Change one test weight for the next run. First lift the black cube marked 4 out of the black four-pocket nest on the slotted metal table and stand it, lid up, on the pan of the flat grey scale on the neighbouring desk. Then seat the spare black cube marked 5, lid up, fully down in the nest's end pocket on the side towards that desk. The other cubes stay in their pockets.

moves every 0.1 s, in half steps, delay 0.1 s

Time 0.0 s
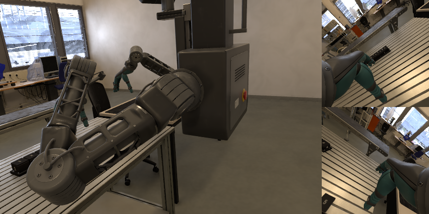C517 R441570571499600500413500549096t515488623i521606624m504606625r487607622e537571580 L416572449500600500587500451096t515512623i521394624m504394625r488393622e440573360

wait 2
Li501500500r500511501
Li502500500m501500500r500542494
Li502500500m502500500r502563467
Lr503549448
Lr502521457
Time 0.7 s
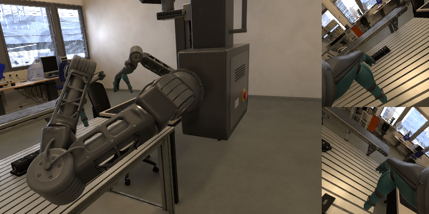C517 R441570571499600500413500549096t515488623i521606624m504606625r487607622e537571580 L416572449500600500587500451096t515512623i523394624m506394625r489458589e440573360

Lr501502478
hold
Lt500499500i500501500m500501500r500499497
L491506511t500488501i500515501m500512500
L475512527t500486501
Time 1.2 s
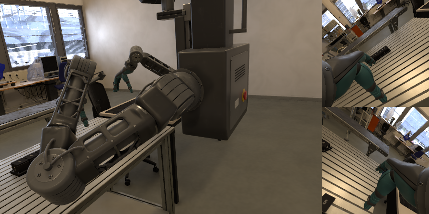C517 R441570571499600500413500549096t515488623i521606624m504606625r487607622e537571580 L415573450500600500587500451087t515505624i523405626m506401625r490460566e440573360

L456522546t500493501i501505500m500512500
L441530562t500495500i501502500m500505500
L432536572t500496500i500502500m501500500
L429536576t500488500i499507500m500502500r500500498
L427536576t500496500i500502500m500504500r500500499
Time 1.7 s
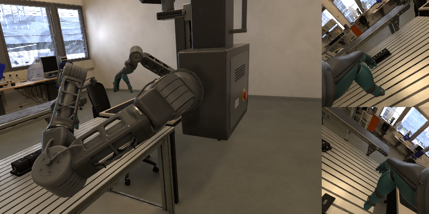C517 R441570571499600500413500549096t515488623i521606624m504606625r487607622e537571580 L399581467501600499587499451067t515492625i523412625m506409625r490459565e435577375

L427538576502498501500t500502500i500499500m500502500r500500501
L428538578r500500501
L428538578
L427536576
L427538576
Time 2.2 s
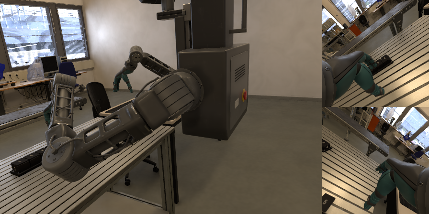C517 R441570571499600500413500549096t515488623i521606624m504606625r487607622e537571580 L382590485501600499587499452071t515496624i523410625m506410625r490459566e431579395

L427538576
L428538578
L429536576
L432534572
L442530560
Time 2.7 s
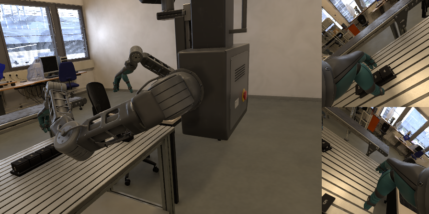C517 R441570571499600500413500549096t515488623i521606624m504606625r487607622e537571580 L362601506501600499587499451071t515496624i523410625m506410625r490459566e431573417

L459522545
L475514527
hold
hold
hold
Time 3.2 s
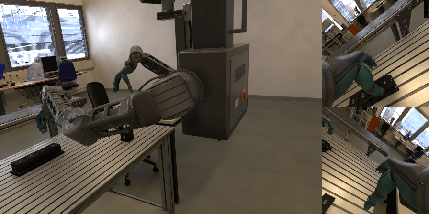C517 R441570571499600500413500549096t515488623i521606624m504606625r487607622e537571580 L358603510500600499587500452071t515496624i523410625m506410625r490459566e432570426

L500504500
L498520499
L498538499501500498500
L498554499
L498562499
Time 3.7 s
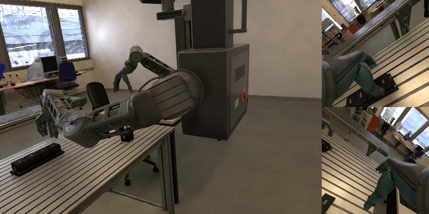C517 R441570571499600500413500549096t515488623i521606624m504606625r487607622e537571580 L357610510500600500587500452071t515496624i523410625m506410625r490459566e433572426

L498568499502500501500e506520494
L498564496t500494500i500506500m500506500
L498554496t500488500i500512500m500512500
L498540499t500488500i500512500m500512500
L499522502t500489500i500512500m500512500
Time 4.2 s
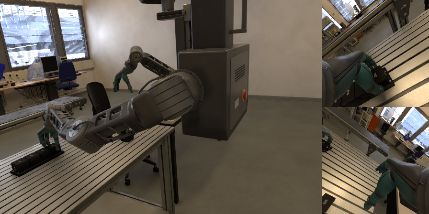C517 R441570571499600500413500549096t515488623i521606624m504606625r487607622e537571580 L357625510500600500587500451051t515487625i523421625m506421625r490459566e435576426

Lt500502500i500505500m500505500
Lt500496499m500502499
Lt501479496i499508498m500508497r500500498
Lt503465491i499515497m499514495r500500497
Lt503462489i498518496m499517495r500500497
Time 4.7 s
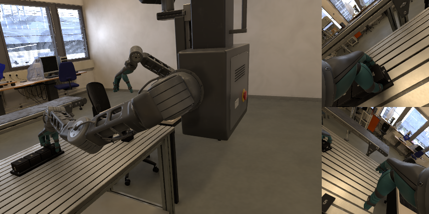C517 R441570571499600500413500549096t515488623i521606624m504606625r487607622e537571580 L357626510500600501587500451044t515484624i524425625m506425625r490459564e435577426

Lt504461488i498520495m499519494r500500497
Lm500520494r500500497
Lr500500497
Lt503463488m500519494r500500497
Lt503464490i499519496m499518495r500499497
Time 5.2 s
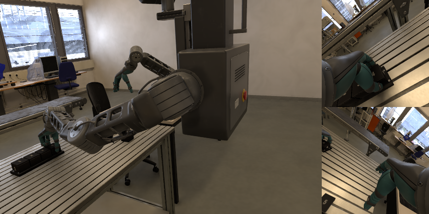C517 R441570571499600500413500549096t515488623i521606624m504606625r487607622e537571580 L357626510500600501587500451044t515484624i523425625m507425625r490459559e435577426

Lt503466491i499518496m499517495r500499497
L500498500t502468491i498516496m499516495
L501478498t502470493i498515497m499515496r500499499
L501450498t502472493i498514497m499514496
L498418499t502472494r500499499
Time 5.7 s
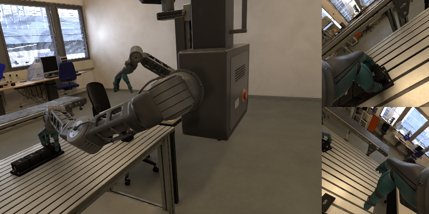C517 R441570571499600500413500549096t515488623i521606624m504606625r487607622e537571580 L357622509500600500587500452044t515484624i523425625m506425625r490458556e434576425

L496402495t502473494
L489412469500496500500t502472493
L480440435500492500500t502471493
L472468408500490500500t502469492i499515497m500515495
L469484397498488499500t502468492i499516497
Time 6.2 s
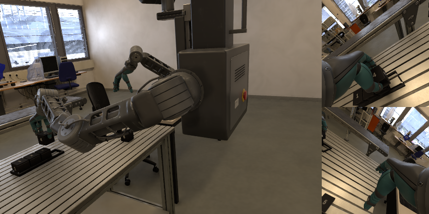C517 R441570571499600500413500549096t515488623i521606624m504606625r487607622e537571580 L353603498499600501590501456044t515484624i523425625m506425625r490457556e430573416

L466492395499488497500t503467491m500516495e491502425
L468494396501488498500
L466494397500490500500
L471496405498490499500t502468492
L477494425498492499500
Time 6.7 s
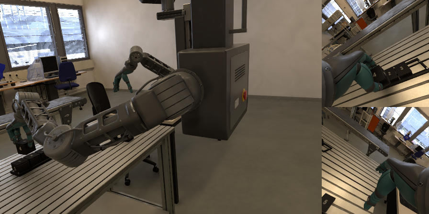C517 R441570571499600500413500549096t515488623i521606624m504606625r487607622e537571580 L345602471500600500594500465044t515484624i524425625m507425625r490457556e429574398

L483496449500494500500
L492498476t503470493i499515497m499515496
hold
hold
hold
